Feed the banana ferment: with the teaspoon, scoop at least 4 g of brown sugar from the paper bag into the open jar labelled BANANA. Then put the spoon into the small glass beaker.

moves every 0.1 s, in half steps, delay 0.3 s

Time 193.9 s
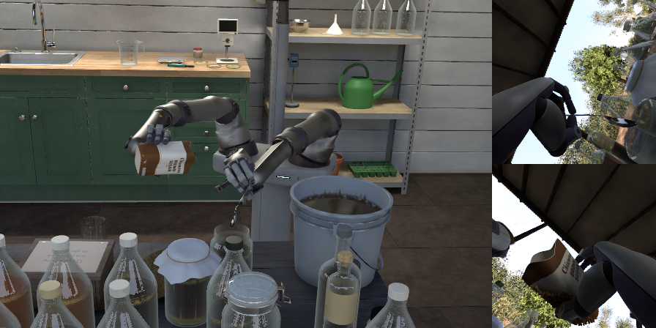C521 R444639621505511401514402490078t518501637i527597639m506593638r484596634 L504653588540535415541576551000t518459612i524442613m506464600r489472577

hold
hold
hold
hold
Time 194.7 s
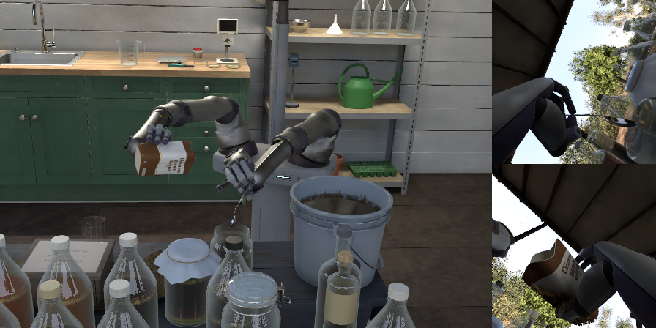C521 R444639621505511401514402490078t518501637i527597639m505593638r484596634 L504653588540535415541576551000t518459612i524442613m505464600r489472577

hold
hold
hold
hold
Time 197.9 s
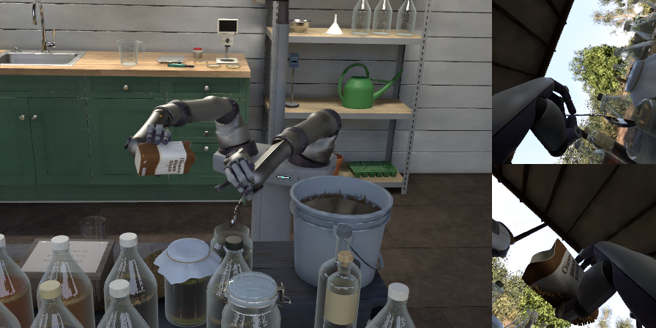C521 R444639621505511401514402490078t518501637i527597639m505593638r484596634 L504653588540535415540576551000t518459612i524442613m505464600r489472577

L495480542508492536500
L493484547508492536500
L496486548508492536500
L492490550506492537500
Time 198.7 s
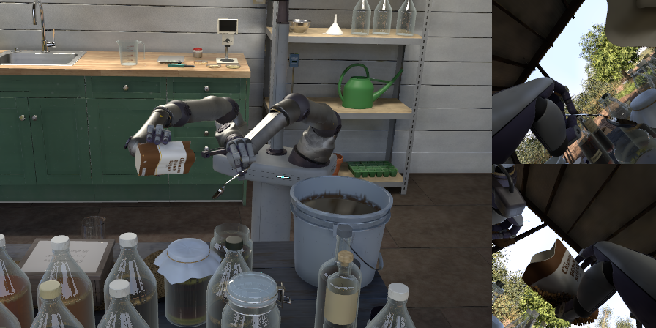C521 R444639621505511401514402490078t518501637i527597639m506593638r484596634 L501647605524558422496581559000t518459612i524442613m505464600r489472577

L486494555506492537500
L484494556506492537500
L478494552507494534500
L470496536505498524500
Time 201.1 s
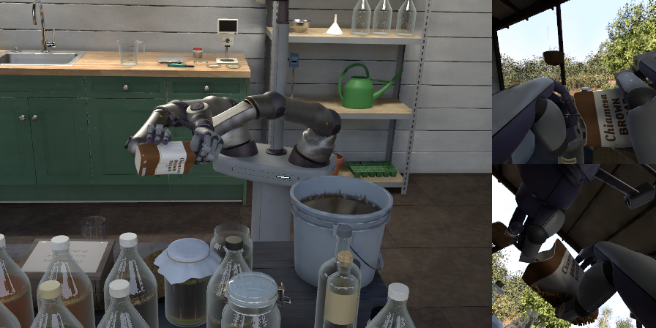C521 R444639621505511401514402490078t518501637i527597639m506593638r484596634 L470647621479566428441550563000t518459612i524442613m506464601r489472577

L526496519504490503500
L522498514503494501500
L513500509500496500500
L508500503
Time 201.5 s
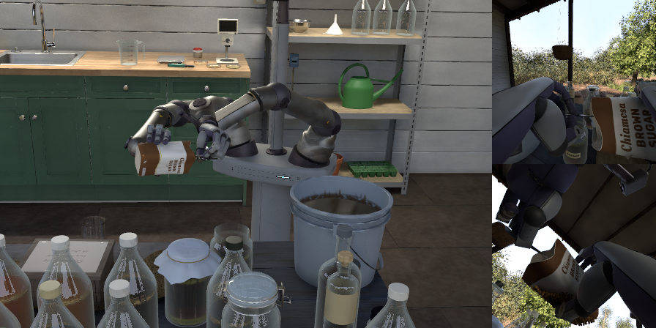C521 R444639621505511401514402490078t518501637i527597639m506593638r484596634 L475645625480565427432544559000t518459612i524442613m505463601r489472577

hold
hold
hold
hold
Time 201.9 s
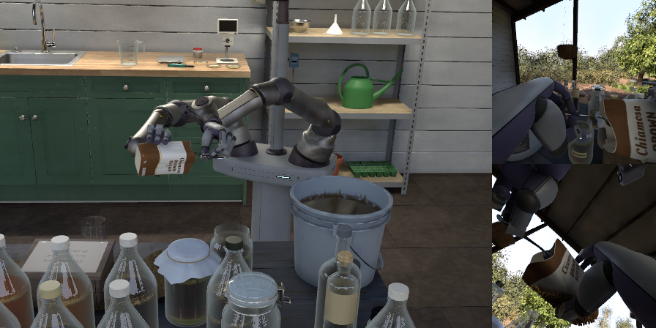C521 R444639621505511401514402490078t518501637i527597639m506593638r484596634 L478645627482566427430543557000t518459612i524442613m505463601r489472577

hold
hold
hold
hold
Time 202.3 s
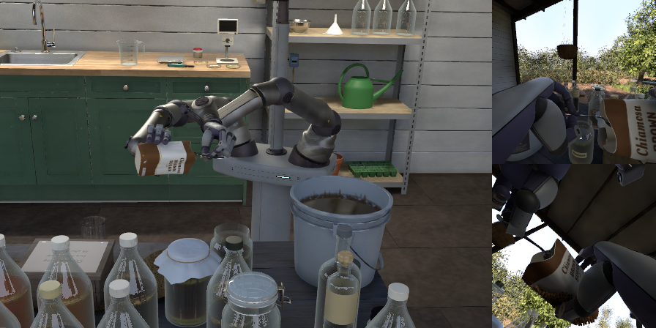C521 R444639621505511401514402490078t518501637i527597639m505593638r484596634 L479645627482566427430544557000t518459612i524442613m505463601r489472577

hold
hold
hold
hold
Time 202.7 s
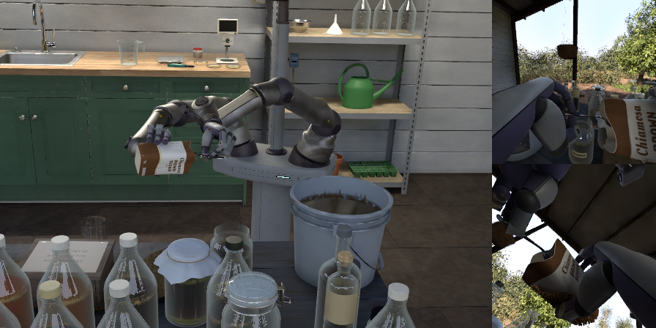C521 R444639621505511401514402490078t518501637i527597639m505593638r484596634 L479645627482566427430544557000t518459612i524442613m506463601r489472577

hold
hold
hold
hold
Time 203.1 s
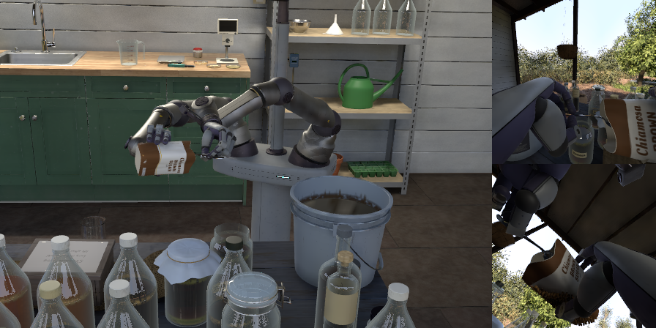C521 R444639621505511401514402490078t518501637i527597639m506593638r484596634 L479645627482566427430544557000t518459612i524442613m506463601r489472577

hold
hold
hold
hold
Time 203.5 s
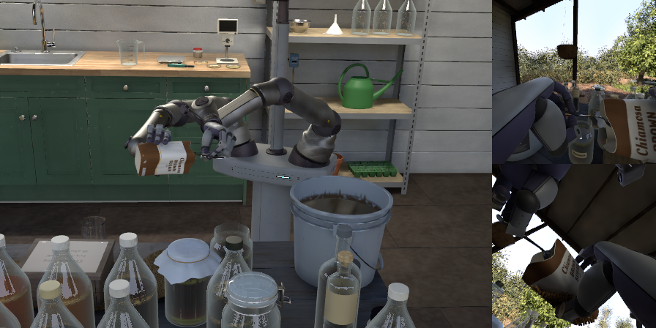C521 R444639621505511401514402490078t518501637i527597639m505593638r484596634 L479645627482566427430544557000t518459612i524442613m505463601r489472577

hold
hold
hold
hold
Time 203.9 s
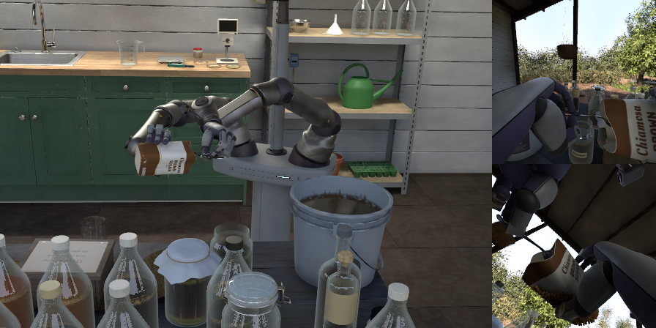C521 R444639621505511401514402490078t518501637i527597639m506593638r484596634 L479645627482566427430544557000t518459612i524442613m506463601r489472577

hold
hold
hold
hold
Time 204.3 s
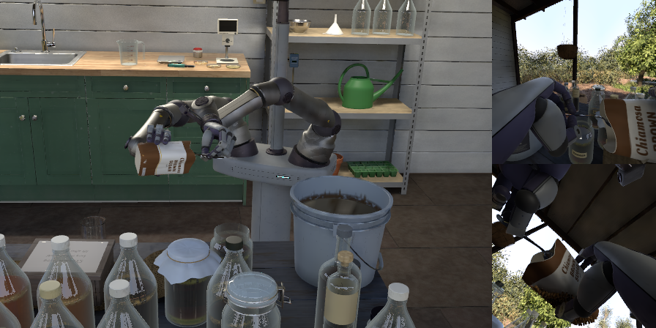C521 R444639621505511401514402490078t518501637i527597639m506593638r484596634 L479645627482566427430544557000t518459612i524442613m505463601r489472577

hold
hold
hold
hold
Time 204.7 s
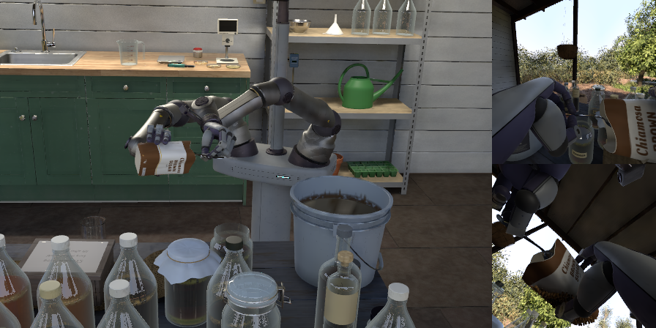C521 R444639621505511401514402490078t518501637i527597639m506593638r484596634 L479645627482566427430544557000t518459612i524442613m505463601r489472577

hold
hold
hold
hold
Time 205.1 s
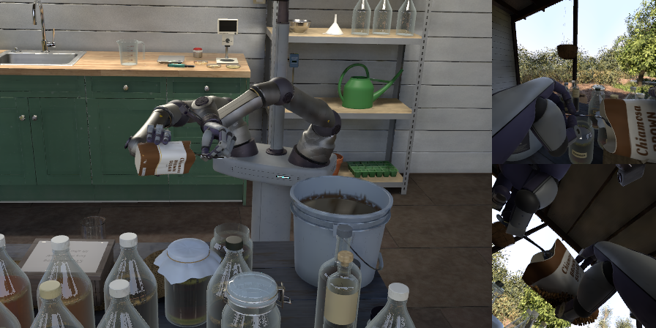C521 R444639621505511401514402490078t518501637i527597639m505593638r484596634 L479645627482566427430544557000t518459612i524442613m506463601r489472577

hold
hold
hold
hold
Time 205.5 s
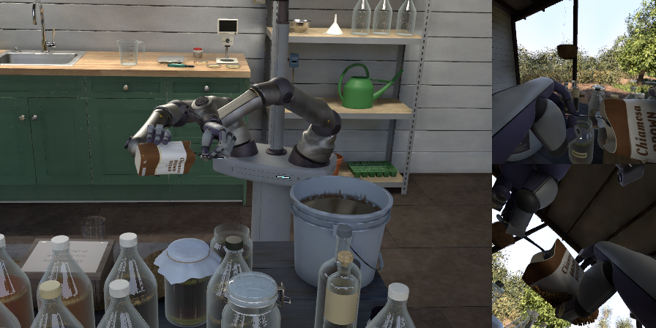C521 R444639621505511401514402490078t518501637i527597639m505593638r484596634 L479645627482566427430544557000t518459612i524442613m506463601r489472577

hold
hold
hold
hold
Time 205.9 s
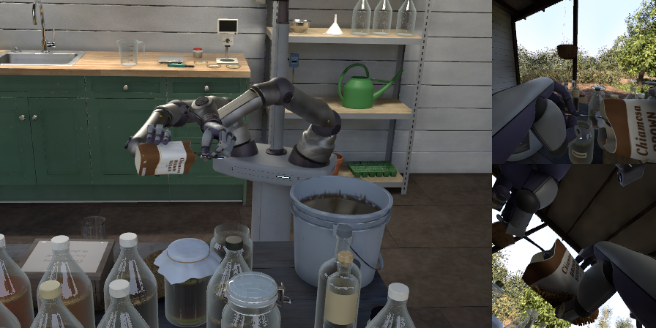C521 R444639621505511401514402490078t518501637i527597639m505593638r484596634 L479645627482566427430544557000t518459612i524442613m505463601r489472577

L505500502499498498500
L510500507499496498500
L516500510496494497500
L523498516494492496500
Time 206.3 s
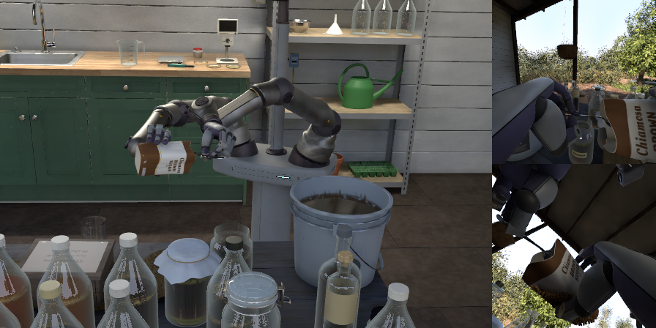C521 R444639621505511401514402490078t518501637i527597639m505593638r484596634 L479645627482566427430544557000t518459612i524442613m506463601r489472577

L531498519491488495500
L535500519491486495500
L538506511493488494500
L540510501493488494500
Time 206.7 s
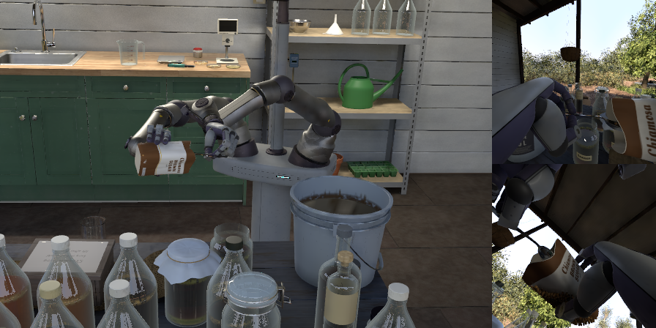C521 R444639621505511401514402490078t518501637i527597639m505593638r484596634 L482645629486564424429547552000t518459612i524442613m505463601r489472577

L537516485496492495500
L534522473497496499500
L538528463
L535530457
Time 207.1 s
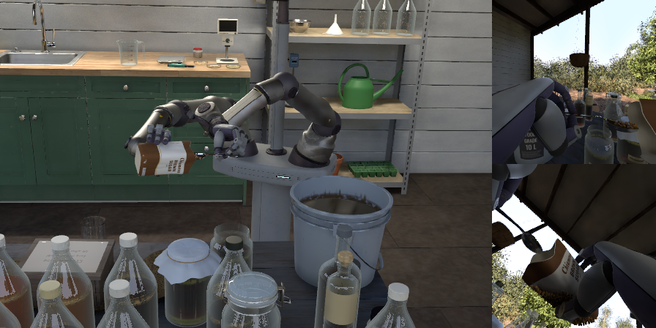C521 R444639621505511401514402490078t518501637i527597639m505593638r484596634 L491646632496559420426552542000t518459612i524442613m505463601r489472577

L537530452
L535528453499500498500
L533528453
L529528453502500499500
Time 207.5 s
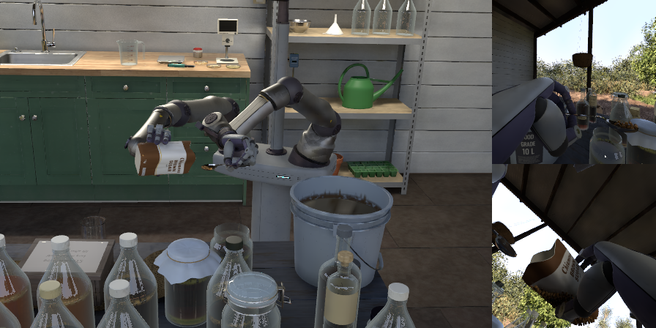C521 R444639621505511401514402490078t518501637i527597639m506593638r484596634 L499651624498559419426553540000t518459612i524442613m505463601r489472577

L526524452502498499500
L525524453501498497500
L521522455501500497500
L518520454503500496500
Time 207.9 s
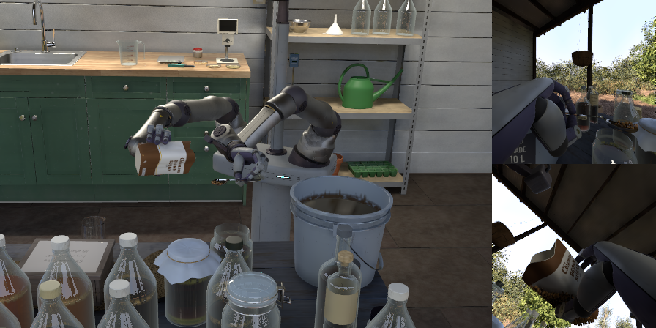C521 R444639621505511401514402490078t518501637i527597639m505593638r484596634 L506657614499559419426554541000t518459612i524442613m506463601r489472577

L517522452503498496500
L516522455503498496500
L515518460501500497500
L512512468499500498500
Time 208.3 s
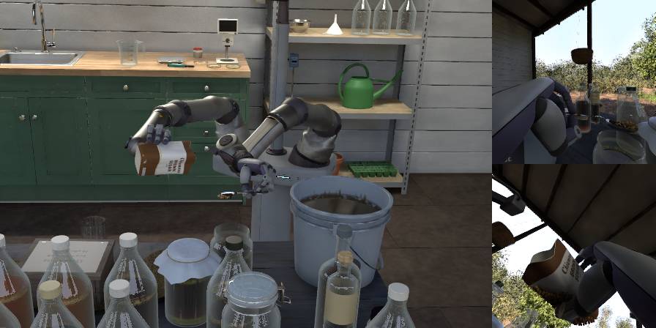C521 R444639621505511401514402490078t518501637i527597639m505593638r484596634 L511662604501561420427555541000t518459612i524442613m505463601r489472577

L508510479499500498500
L505506487
hold
hold
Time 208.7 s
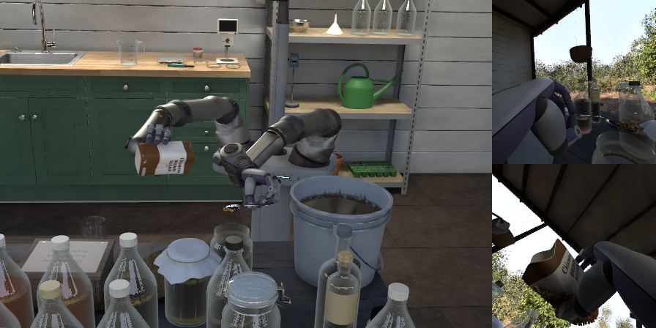C521 R444639621505511401514402490078t518501637i527597639m505593638r484596634 L514667595503562422428555541000t518459612i524442613m505463601r489472577

hold
hold
L500500500
hold
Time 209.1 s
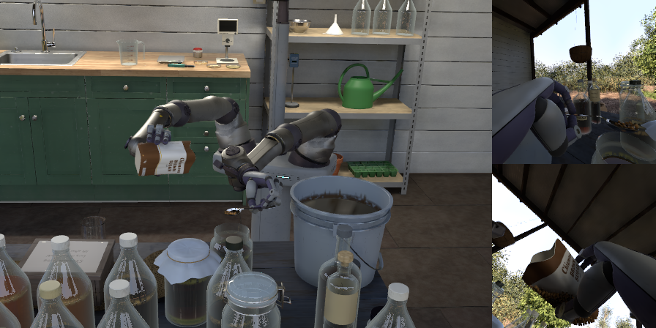C521 R444639621505511401514402490078t518501637i527597639m506593638r484596634 L515667593503562421428556541000t518459612i524442613m505463601r489472577

hold
hold
hold
hold
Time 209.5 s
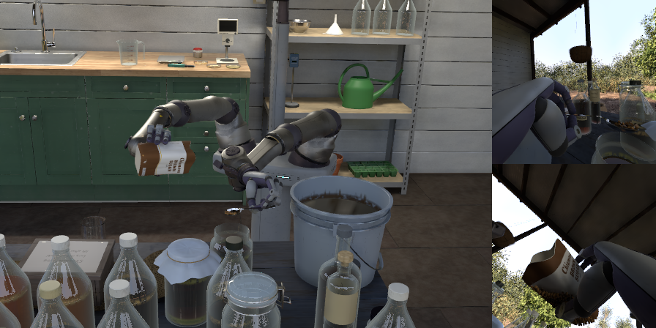C521 R444639621505511401514402490078t518501637i527597639m506593638r484596634 L515667593503562421428556541000t518459612i524442613m505463601r489472577

hold
hold
hold
hold
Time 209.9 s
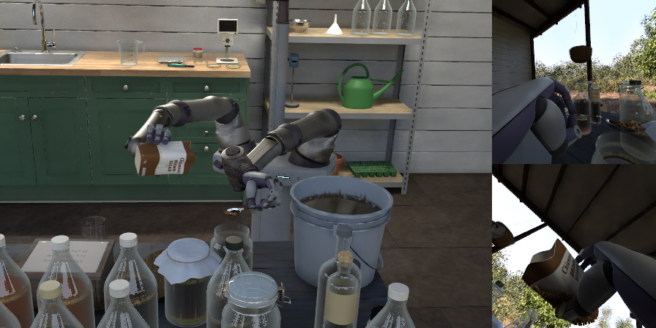C521 R444639621505511401514402490078t518501637i527597639m506593638r484596634 L515667593503562421428556541000t518459612i524442613m505463601r489472577

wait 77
L502498499500500496500
L501496497500502491500
L501494497501504484500
L501490497501506478500
L498486496500508471500
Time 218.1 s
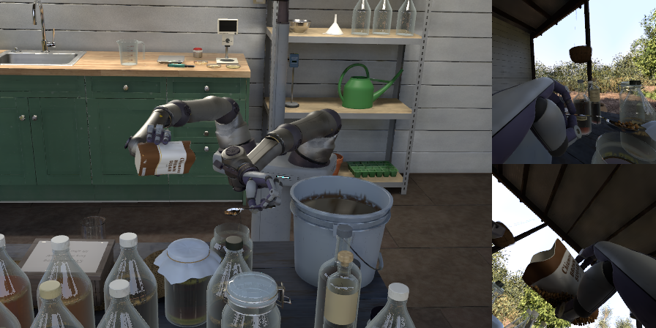C521 R444639621505511401514402490078t518501637i527597639m506593638r484596634 L515667593504562421429557541000t518459612i524442613m505463601r489472577

L497484495500510467500
L496484495501510464500
L496486495501510464500
L493486494502510466500
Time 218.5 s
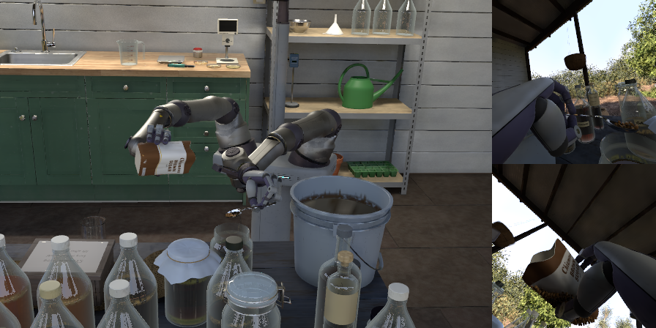C521 R444639621505511401514402490078t518501637i527597639m506593638r484596634 L515665593511561421441567544000t518459612i524442613m506463601r489472577

L493486494502510466500
L489484494499510465500
L487486495500510467500
L487486495501510469500
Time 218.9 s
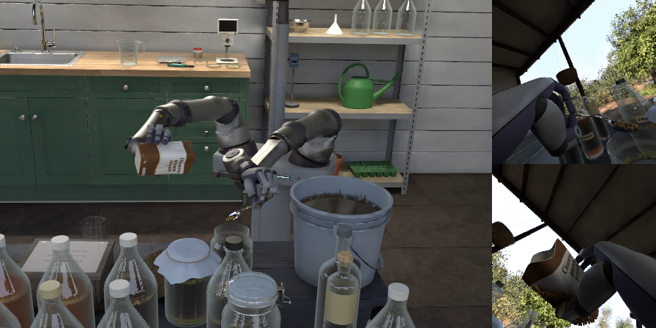C521 R444639621505511401514402490078t518501637i527597639m505593638r484596634 L515662591521558421464580549000t518459612i524442613m506463601r489472577

L487484495501510469500
L484488494501508469500
L484488494500508471500
L482490495500510471500
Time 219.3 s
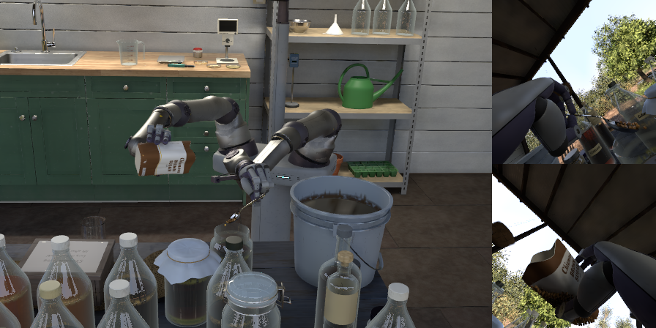C521 R444639621505511401514402490078t518501637i527597639m506593638r484596634 L512658590529552420489585551000t518459612i524442613m506463601r489472577

L485490496500508471500
L482492495501508469500
L482492495502508471500
L483494497500508476500m500499502
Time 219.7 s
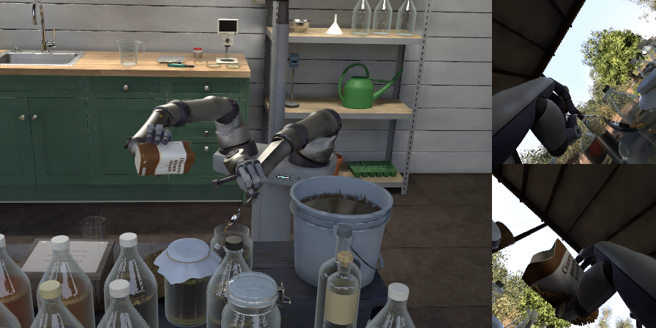C521 R444639621505511401514402490078t518501637i527597639m506593638r484596634 L510656589534546418510585552000t518459612i524442613m506463601r489472577

L486496498500508480500m500500502
L490498498500506485500
L495498498500502491500
hold
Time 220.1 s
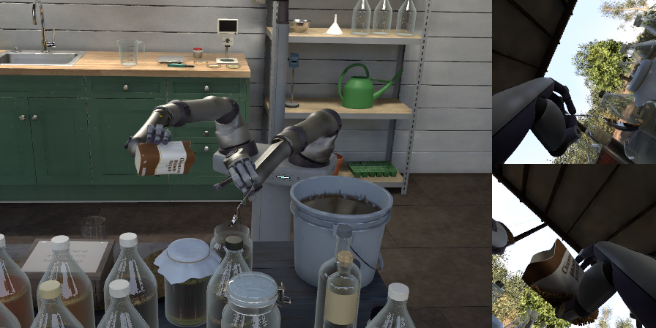C521 R444639621505511401514402490078t518501637i527597639m505593638r484596634 L506654588539538416533579551000t518459612i524442613m506463601r489472577

L498498501
hold
hold
hold
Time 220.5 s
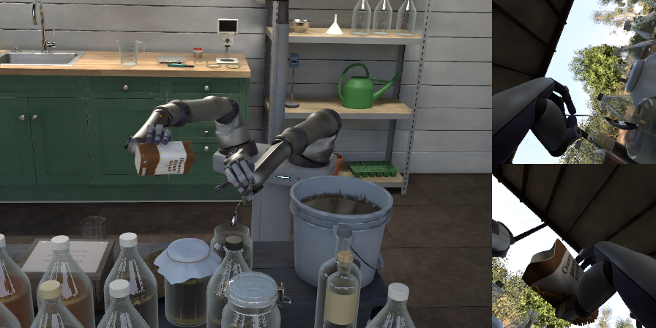C521 R444639621505511401514402490078t518501637i527597639m506593638r484596634 L504653588540535415540576551000t518459612i524442613m505464601r489472577

hold
hold
hold
hold
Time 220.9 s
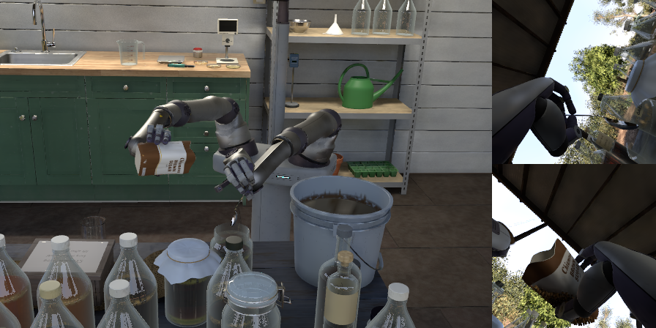C521 R444639621505511401514402490078t518501637i527597639m505593638r484596634 L504653588540535415540576551000t518459612i524442613m506464601r489472577

hold
hold
hold
hold
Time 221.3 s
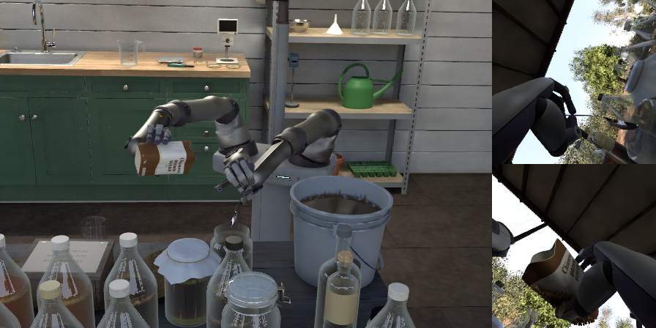C521 R444639621505511401514402490078t518501637i527597639m505593638r484596634 L504653588540535415540576551000t518459612i524442613m505464601r489472577

hold
hold
hold
hold
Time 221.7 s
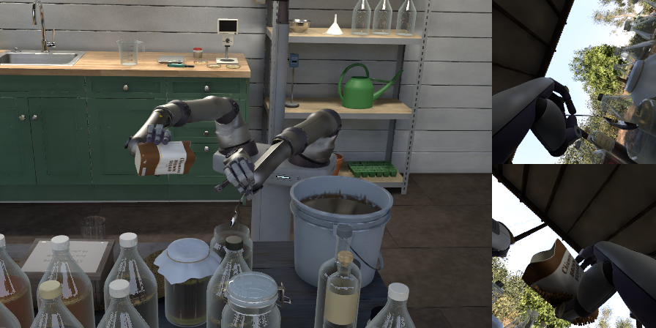C521 R444639621505511401514402490078t518501637i527597639m505593638r484596634 L504653588540535415540576551000t518459612i524442613m505464601r489472577

hold
hold
R501498502 L498496505502500504500
L499492512502496510500
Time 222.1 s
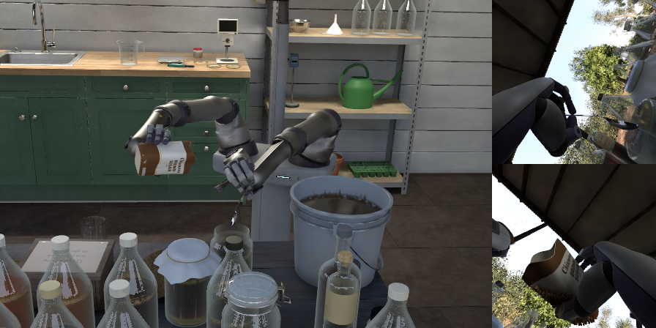C521 R444639621505511401514402490078t518501637i527597639m505593638r484596634 L504653588540535415540576551000t518459612i524442613m505464601r489472577

R504498503 L497482521503492521500
R504500505 L494482529506492528500
R505498506 L494476538506490532500
R505498506 L495480542509488533500
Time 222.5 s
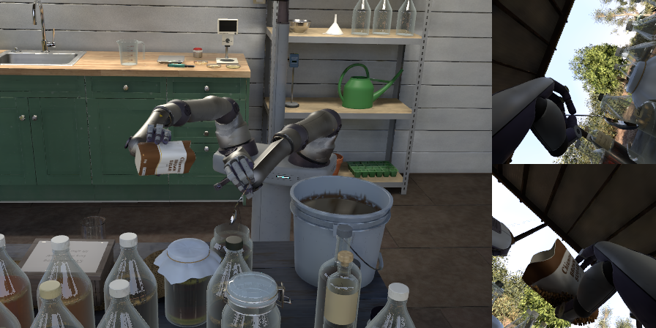C521 R444638621505511401514402490078t518501637i527597639m506593638r484596634 L504652589540537416537577552000t518459612i524442613m505464601r489472577

R506498508 L493484547509488533500
R508498507 L494484549507490534500
R508500507 L495488551508490536500
R506498508 L496488553508490536500
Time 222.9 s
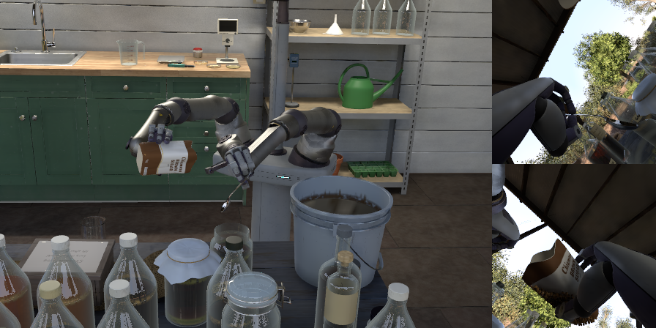C521 R445638622505511401514402490078t518501637i527597639m505593638r484596634 L502649597535549421515581557000t518459612i524442613m506464601r489472577

R506498508 L494492554507490534500
R505498506 L496494553509488533500m500499503
R505498506 L495492555509488533500m500498503
R504500505 L494492558507490534500
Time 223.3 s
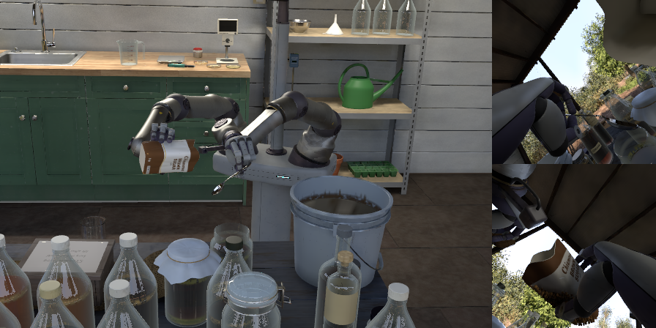C521 R446638624505511401514402490078t518501637i527597639m505593638r484596634 L501646607527560425492579561000t518459612i524442613m505464601r489472577

R504500503 L494496558507490534500
L494496558507490534500
R501498502 L490496555506490532500
L487496548507492530500
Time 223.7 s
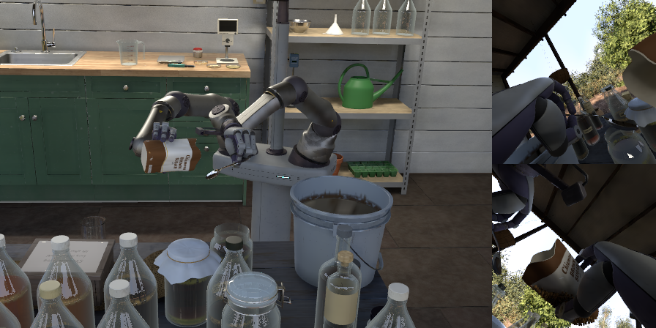C521 R447638625505511401514402490078t518501637i527597639m505593638r484596634 L500645619516570430467571563000t518459612i524442613m505463601r489472577

L475500527507498519500
L466500507
L456504492502504499500
L454504482502506495500
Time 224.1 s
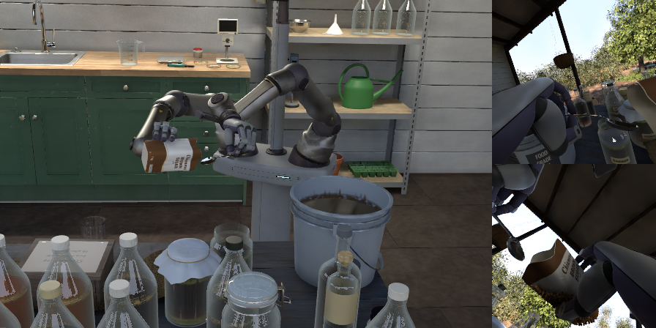C521 R448638626505511401514401490078t518501637i527597639m506593638r484596634 L497644632501575434445555562000t518459612i524442613m506463601r489472577

L455506479502506495500
L458506482500504496500
L464504484499504498500
L466502485
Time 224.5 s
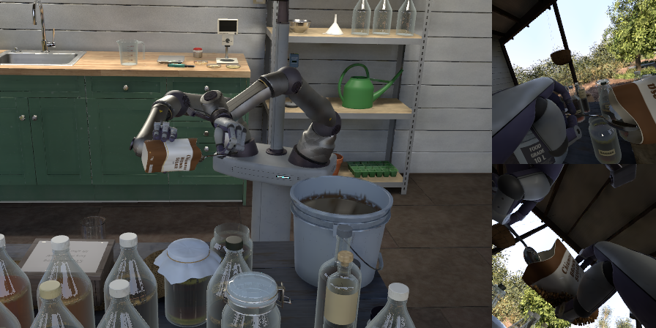C521 R448638626505511401514402490078t518501637i527597639m505593638r484596634 L488645632498577436445553565000t518459612i524442613m506463601r489472577

L469498486498502501500
L470500488
L473500490498502505500m500499502
L477504493499502512500m500500502
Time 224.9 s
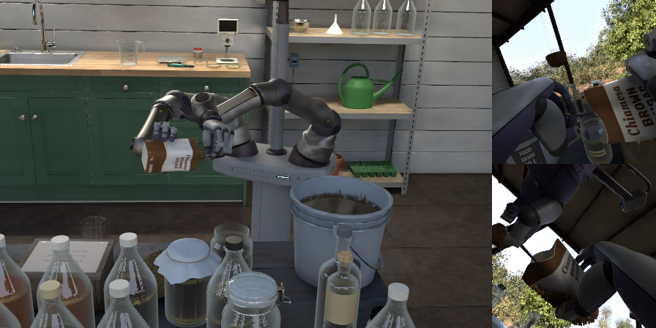C521 R448638626505511401514402490078t518501637i527597639m505593638r484596634 L480646628498577436448553567000t518459612i524442613m506463601r489472577

L485504496497500517500
L493506499494498520500
L504502503493496523500
L511500508493496523500m500499503
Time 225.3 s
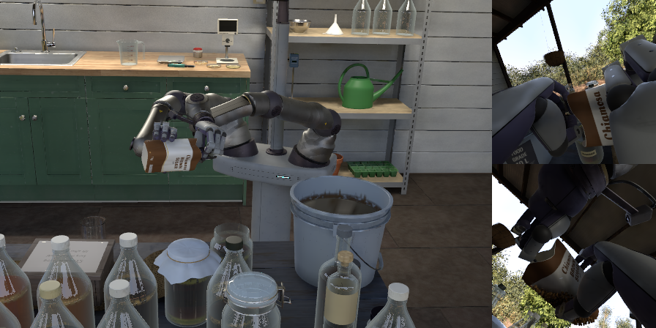C521 R448638626505511401514402490078t518501637i527597639m506593638r484596634 L474646626494577436447552567000t518459612i524442613m505463601r489472577

L514496511491494519500m500498503
L518496514492492515500
L523496516493490510500
L527492516496490506500
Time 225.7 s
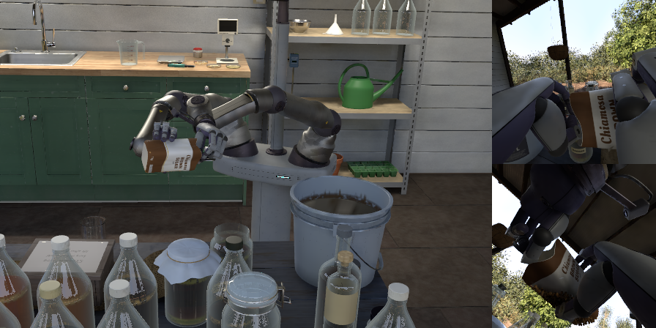C521 R448638626505511401514402490078t518501637i527597639m505593638r484596634 L473647626483571432437545563000t518459612i524442613m506464601r489472577

L526494519499490503500
L526498519501490502500
L521500512501492502500
L514500507500496500500
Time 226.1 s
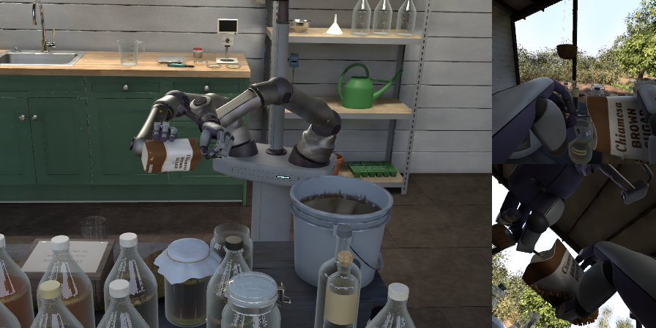C521 R448638626505511401514402490078t518501637i527597639m505593638r484596634 L478645629482566427429543556000t518459612i524442613m506463601r489472577

L506498504
hold
hold
hold
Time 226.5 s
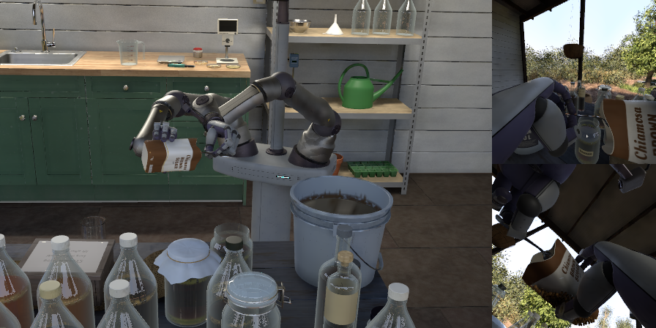C521 R448638626505511401514402490078t518501637i527597639m505593638r484596634 L482645632485565426426543552000t518459612i524442613m505463601r489472577

hold
hold
hold
hold
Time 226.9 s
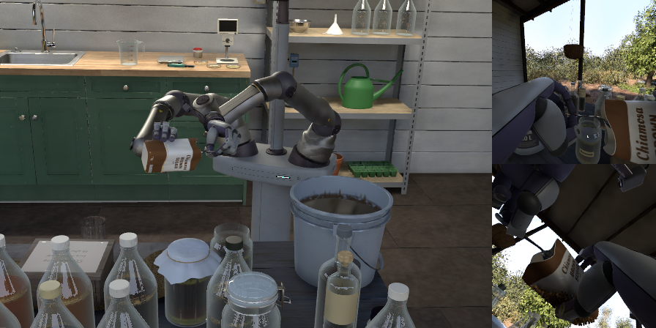C521 R448638626505511401514402490078t518501637i527597639m505593638r484596634 L483645632486566426426543552000t518459612i524442613m506463601r489472577

hold
hold
hold
hold
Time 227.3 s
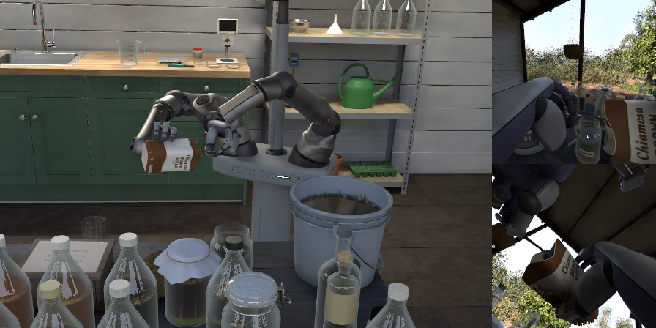C521 R448638626505511401514402490078t518501637i527597639m506593638r484596634 L483645632486566426426543552000t518459612i524442613m506463601r489472577

hold
hold
hold
hold
